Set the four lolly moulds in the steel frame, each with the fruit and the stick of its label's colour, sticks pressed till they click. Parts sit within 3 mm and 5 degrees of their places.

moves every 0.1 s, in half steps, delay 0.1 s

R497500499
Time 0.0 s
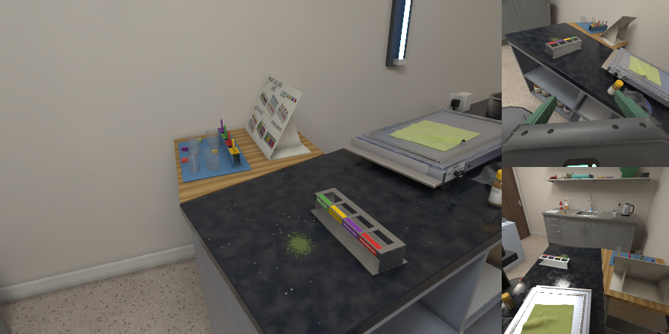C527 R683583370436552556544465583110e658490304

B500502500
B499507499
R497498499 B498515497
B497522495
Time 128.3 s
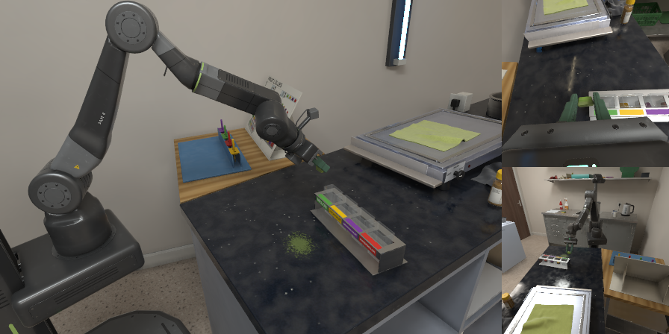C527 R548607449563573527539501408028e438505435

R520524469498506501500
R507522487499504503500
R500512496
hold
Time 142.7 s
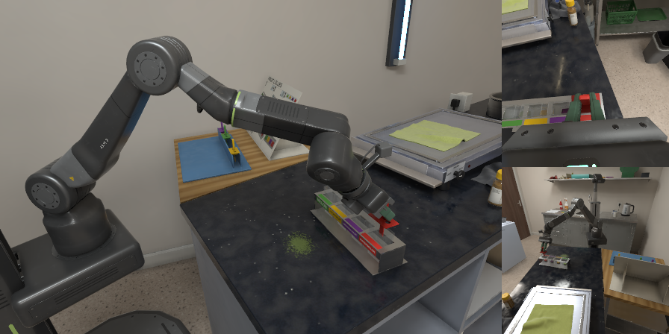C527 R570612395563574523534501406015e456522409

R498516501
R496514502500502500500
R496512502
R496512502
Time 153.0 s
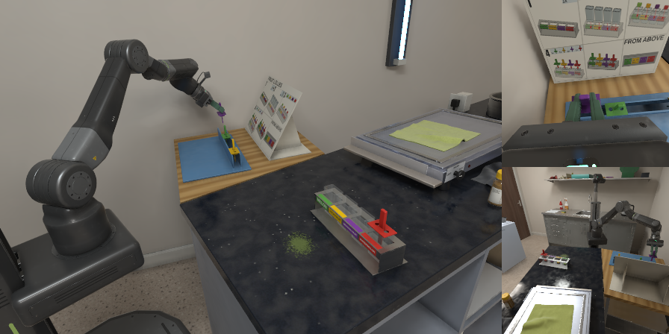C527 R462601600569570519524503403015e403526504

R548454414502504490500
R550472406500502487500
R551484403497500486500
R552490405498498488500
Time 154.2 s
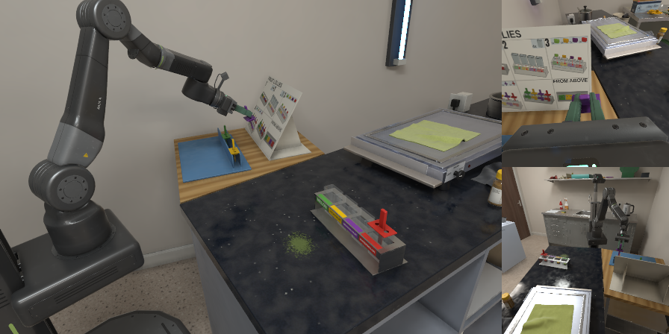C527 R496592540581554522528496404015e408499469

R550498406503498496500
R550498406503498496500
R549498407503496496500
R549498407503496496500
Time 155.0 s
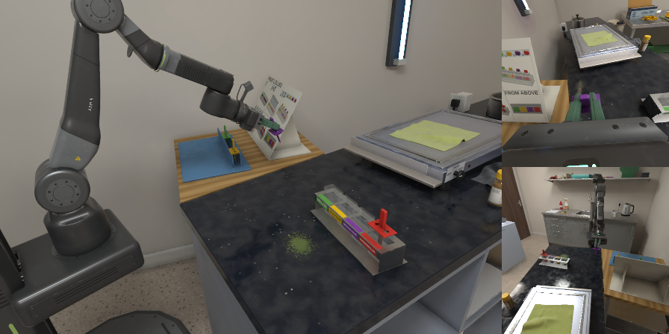C527 R518591499582549530534501406015e414494448

R548498410508492503500
R547498408506490503500
R547498408505490504500
R548500410503492505500
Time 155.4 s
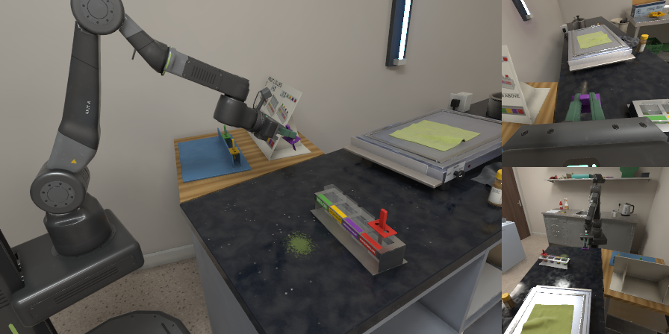C527 R529592479578549539541507409015e420494439

R547500408499494507500
R546502406497496511500
R546502406493498513500
R546502406489500513500
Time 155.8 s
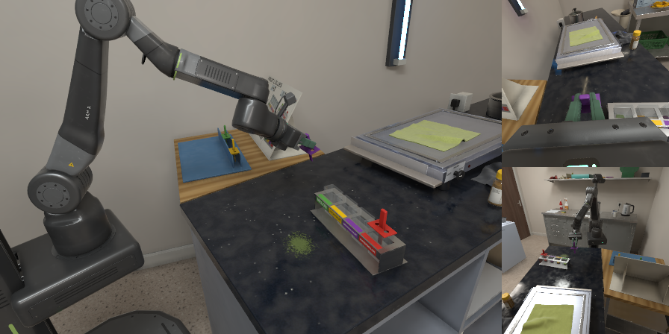C527 R540592459572555542545510411015e426497432

R546502406486502512500
R547502403486504512500
R547502403486506512500
R547500403487508509500
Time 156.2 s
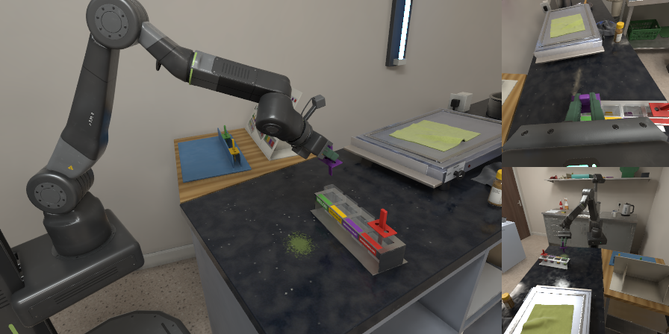C527 R551593437566566536543505410015e434501426

R546500406489510506500
R544504412492510502500
R537514424496510500500
R529520442498508501500
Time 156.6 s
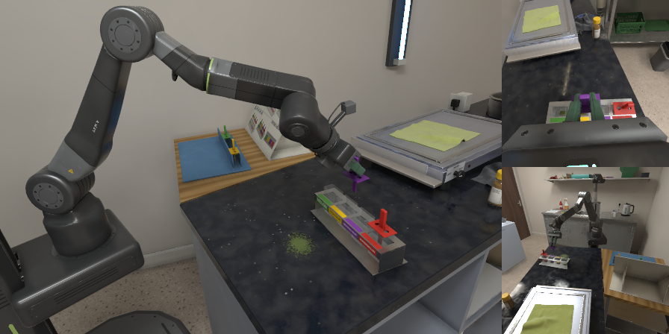C527 R562595417565571526537501407015e442507420

R516522465498504501500
R505522484498502501500
R500512496498502501500
hold
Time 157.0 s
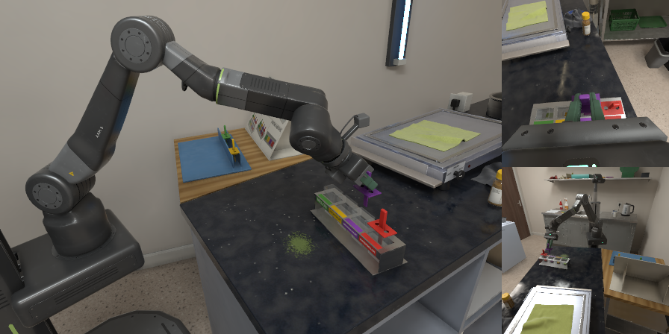C527 R565600410565572524534500406015e447512417

hold
hold
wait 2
R495498503
hold
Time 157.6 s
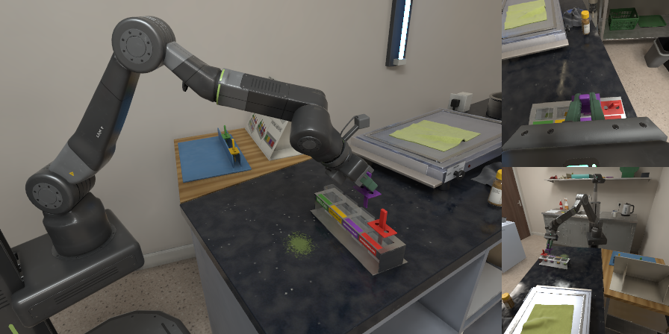C527 R565600410565572523534500406015e447512417

hold
hold
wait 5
R496524500
R495552498
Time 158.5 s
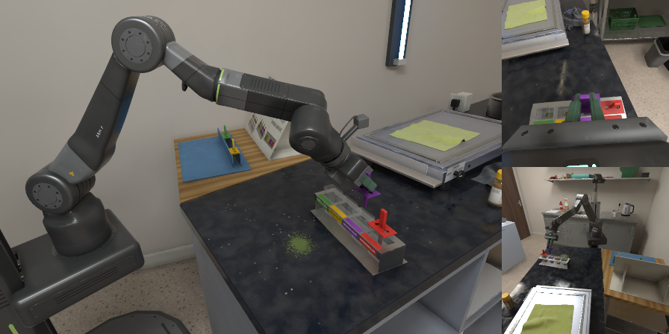C527 R565601411565572523534500406015e447512417

R496560497
R496552500
R496536500
R496524500
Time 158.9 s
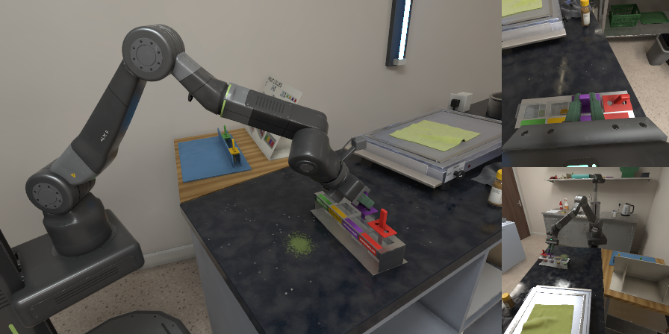C527 R564613410565572523534500406015e451516416

R498516501
R498512501
R498510501
R498514501501500502500
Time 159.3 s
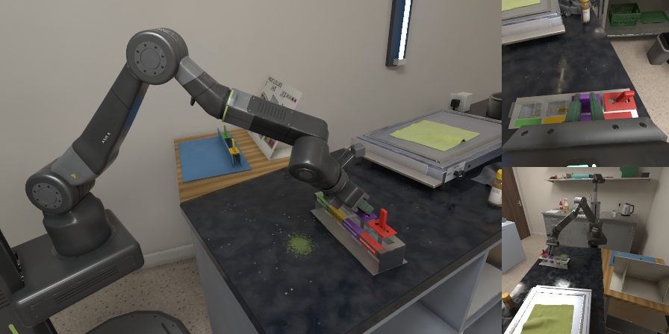C527 R564616410565572523534500406015e453518416

R498514501
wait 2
R498506501
R498500501500500500517
hold
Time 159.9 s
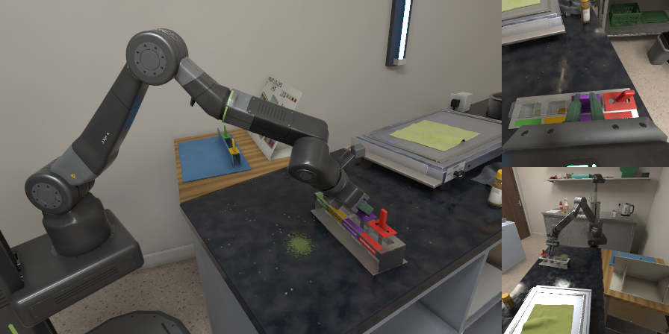C527 R564617410565572524534500406015e453518416

hold
R496500502
hold
hold
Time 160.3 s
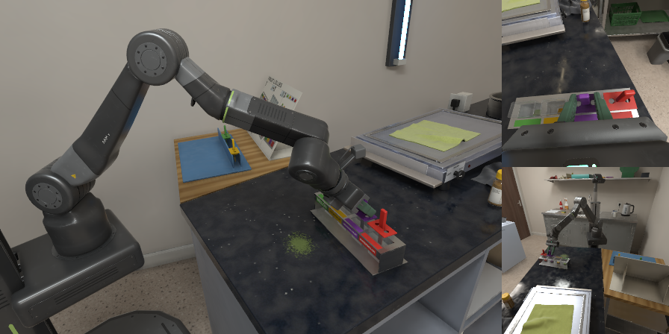C527 R564617410565572524534500406032e453518416

R498492501
R497468499
R497444499500500500504
R496436502
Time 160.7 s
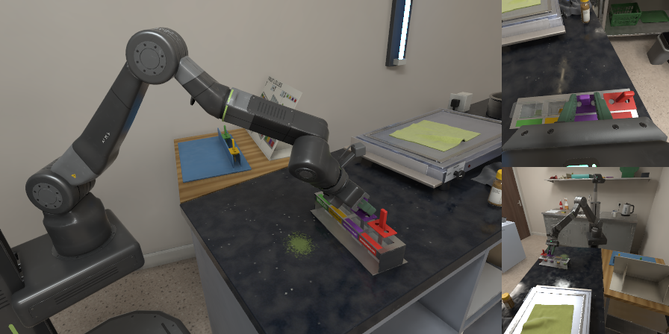C527 R564614410565572524534500406032e452517416

R494446505
R480460526500496500500
R462474552502494499500
R448484572508494498500
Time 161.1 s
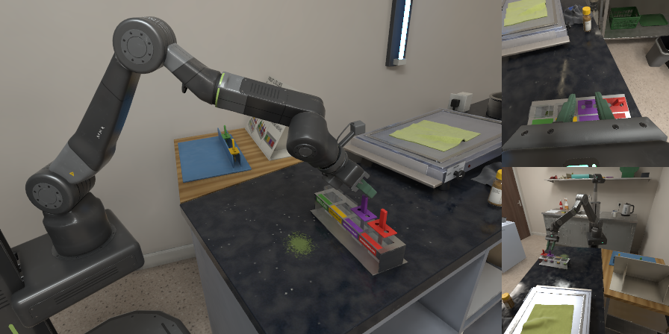C527 R563603413565572524535500406036e447511418

R440494583512494496500
R436500585512496494500
R437500587516498492500
R439498586516502492500
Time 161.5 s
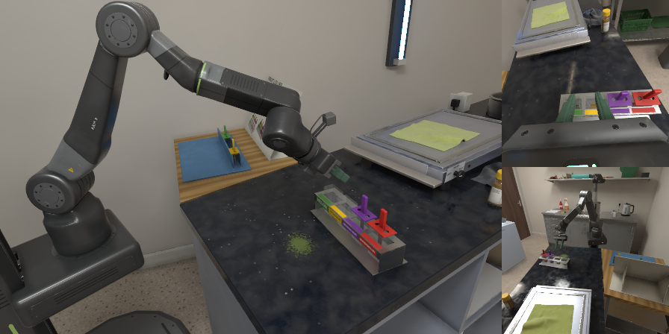C527 R551602430566568532538506408036e438504423

R439498586513504491500
R439500586511504490500
R438500584507506492500
R437500582504508495500
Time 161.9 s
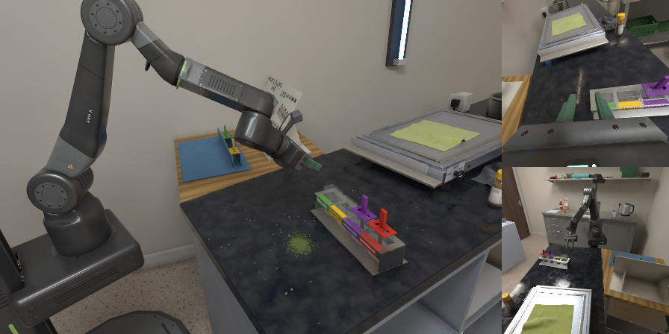C527 R537602449572559536536512408036e430499429

R440500579500510496500
R457502556498508496500
R472500533497506499500
R480500522497504499500
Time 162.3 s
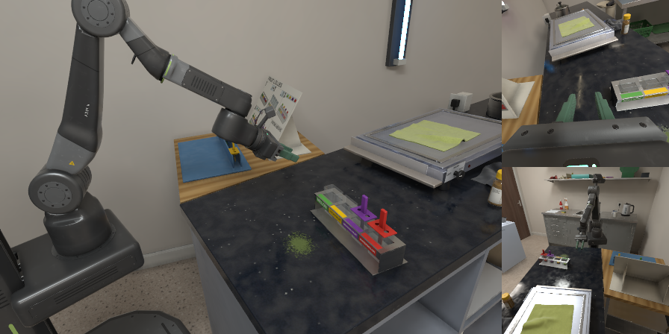C527 R526602465576557531530512405036e423495435

R481500524497502499500
R482500523497504499500
R481500524497504499500
R476500528496506500500e491498505
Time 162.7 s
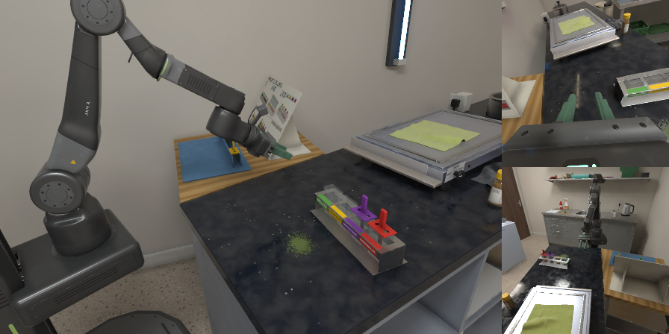C527 R522603470577557528527510404036e420494438

R461500550492508502500
R446502569490510503500
R434506582489508506500
R435506583492506506500
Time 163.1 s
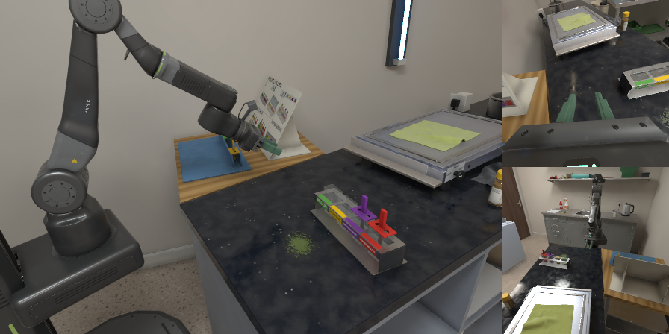C527 R514603481578559520521504402036e416493443

R436504581495504507500
R436504581496504509500
R435504583497502511500
R435506583496500513500
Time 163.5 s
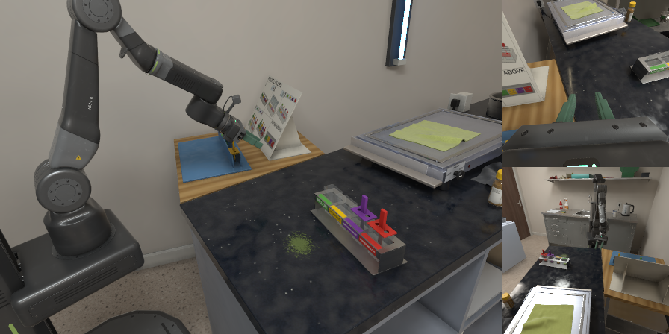C527 R500604499575564513517500401036e411493451

R435506583497500515500
R434506582498498514500
R436506581498496514500
R440504579499494512500
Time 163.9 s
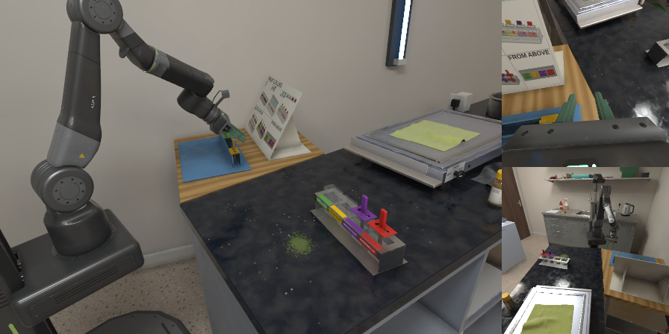C527 R485606518568572511517499401036e408495459

R447504568500490509500
R458502553501490506500
R472500537501492502500
R482500525502494499500
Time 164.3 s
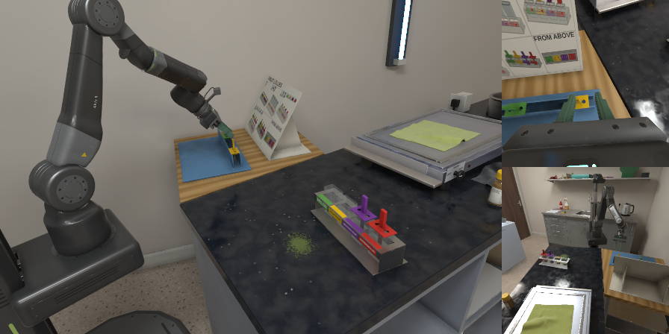C527 R474607533562577514522500403036e406496465

R490500512
hold
hold
hold
hold
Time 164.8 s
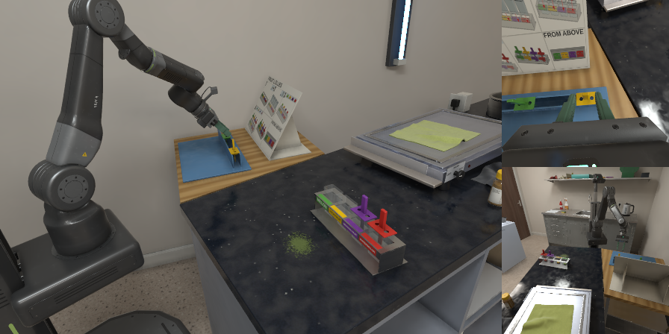C527 R471607537562577516525500403036e405497467

R500498496
R502498495
hold
hold
R502504499
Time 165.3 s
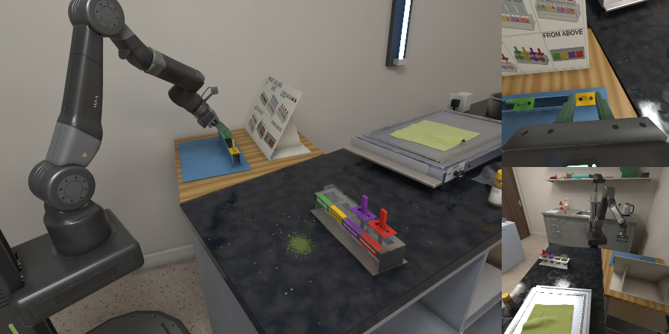C527 R472607537562577516525500403036e405497466

R514526502
R526550507
R523560506
R513556504500500500500
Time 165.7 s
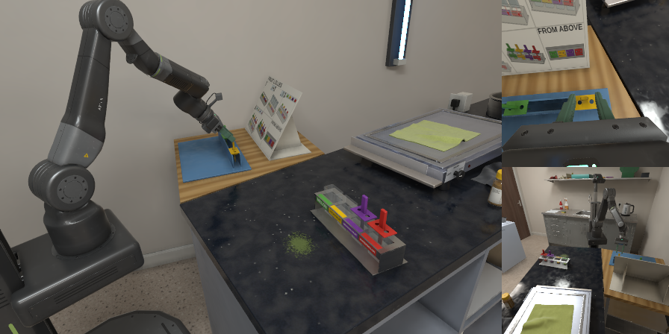C527 R476615538562577516525500403036e409500470

R504544500
R499530498
hold
R499502498
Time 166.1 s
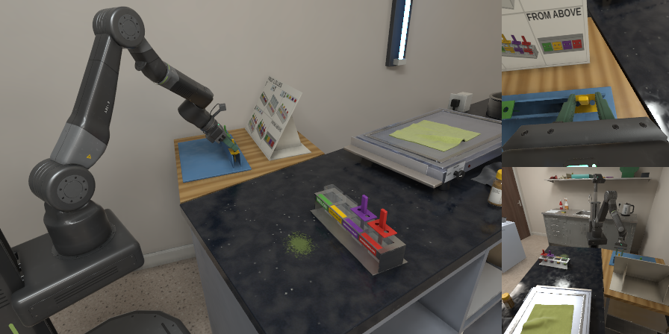C527 R477624538562577516525500403036e413505476

hold
R499500498500500500464
hold
hold
hold
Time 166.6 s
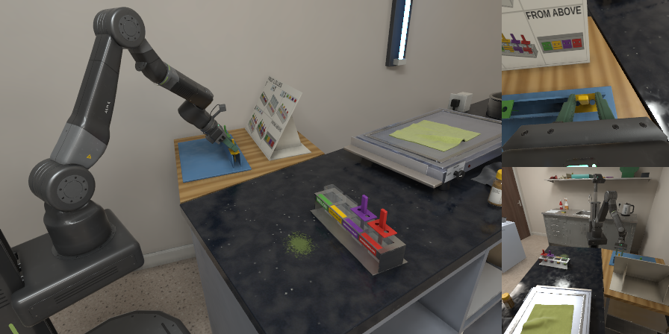C527 R477624538562577516525500403034e413505476

hold
hold
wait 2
R499468498
R499440498
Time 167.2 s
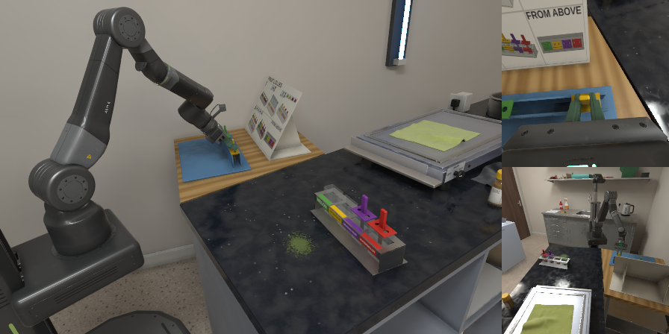C527 R477624538562577516525500403015e413505476

R499432498
R503442496
R515450481502502499500
R531460459504506495500
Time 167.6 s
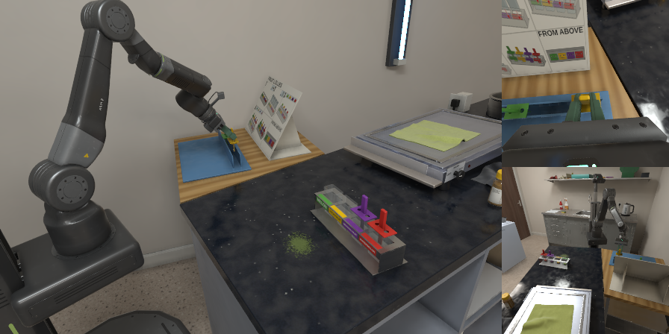C527 R477611538562577516525500403015e409500469

R546472437505506488500
R559480422507506483500
R562484416509502482500
R562484416509498482500
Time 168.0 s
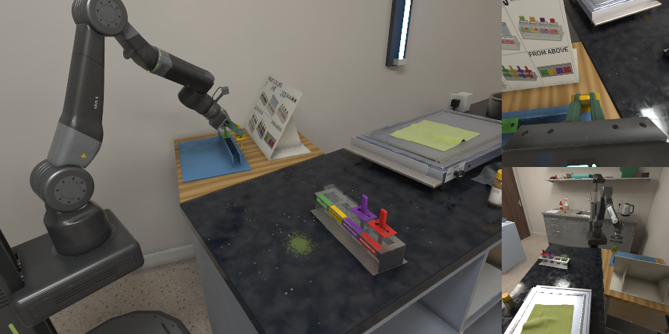C527 R487605526568571516521502402015e409496461

R563484418509496482500
R561484418508494485500
R560486417507494487500
R561486418508494489500
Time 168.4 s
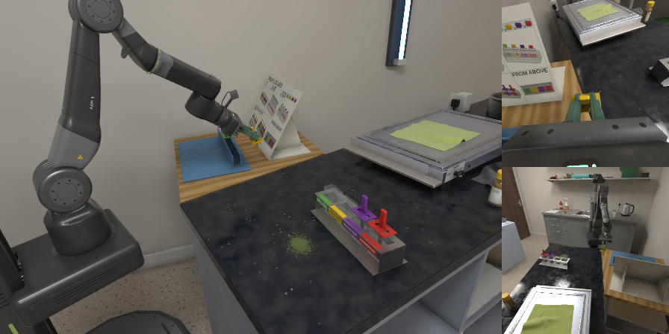C527 R501602508576561523525506403015e412494452

R559486419508492494500
R554488422504492495500
R538492444503496496500
R520494469502498499500e513502477
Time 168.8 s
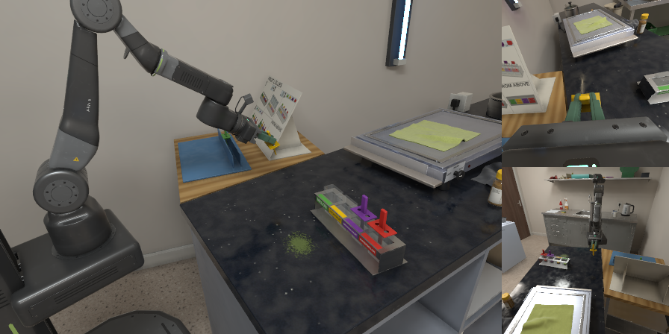C527 R514599490577555531531510405015e416493444

R510498481e506502490
R511498478502498499500e499502507
R513496482e498502513
R514492484500500500500e499502512
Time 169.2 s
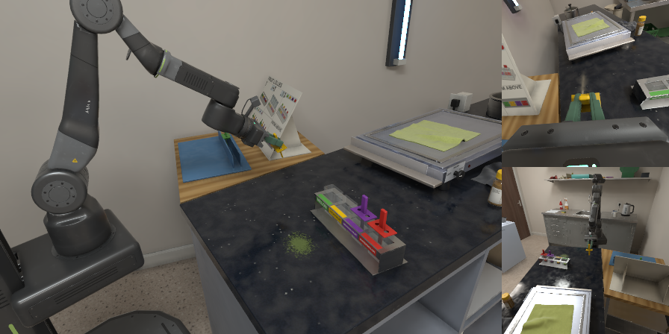C527 R518599484577555533533511406015e417494442

R512492485500498500500e501502506
R511494483e503502494
R520494469500498500500e511502483
R538492444499496503500
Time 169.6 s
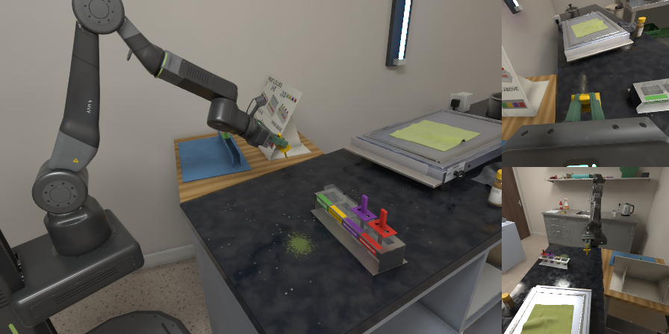C527 R521598480576555534534511407015e418494443

R552492423498492505500
R556490417497492506500
R558490416494494510500
R556492417490496512500
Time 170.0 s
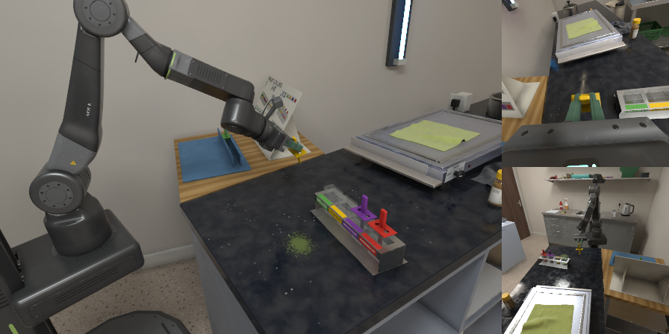C527 R532597465572558537538511408015e423496436

R555492415488498511500
R557492414486500512500
R557492414484502513500
R555494415483504511500
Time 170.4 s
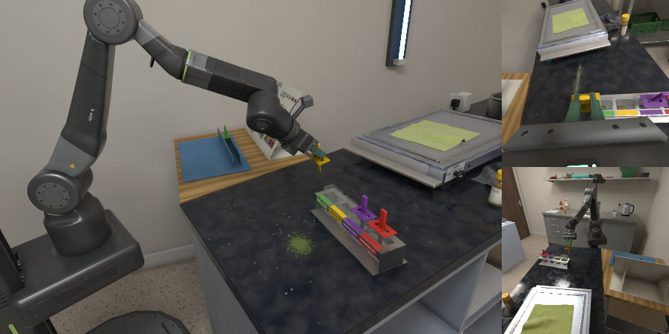C527 R545595447565568534540507408015e431500430

R550498422486506507500
R541508436489508506500
R530516453495508503500
R516522474497504504500
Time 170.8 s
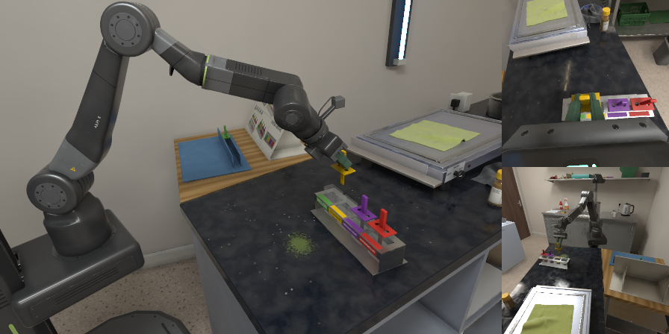C527 R557596430561576524536501407015e440506427

R505518488
R499510498
hold
hold
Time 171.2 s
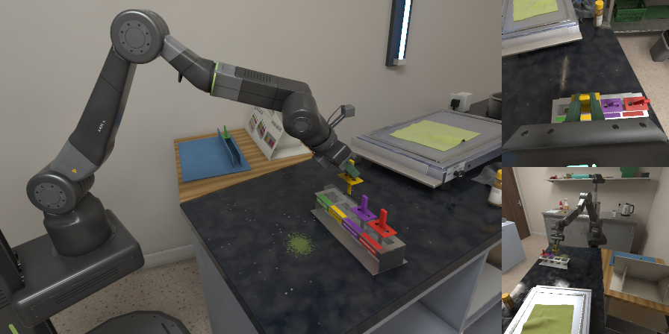C527 R560600426560577522534500406015e444509425

hold
hold
R496496502
R495496503
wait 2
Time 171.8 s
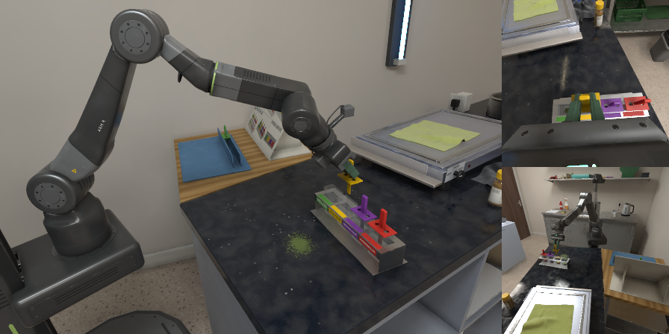C527 R559600426560577522534500406015e443508426

hold
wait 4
R496526500500502500500
R495554498
R496562497
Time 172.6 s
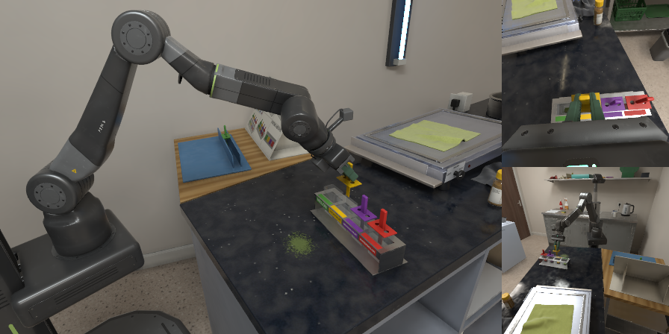C527 R559604426560577521533500406015e444509426

R496552497
R496538500
R496524500
R497516499
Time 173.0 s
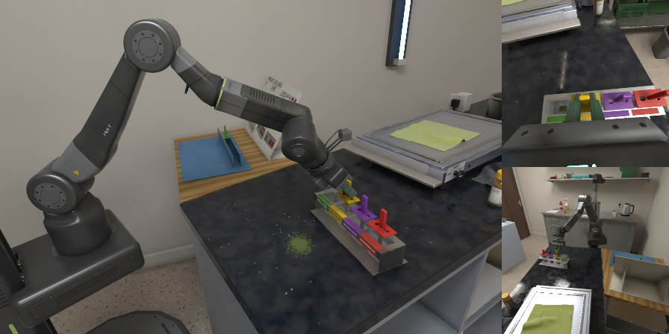C527 R559615426560577521533500406015e449513426

R497514499
R498512501
R498514501
R498514501
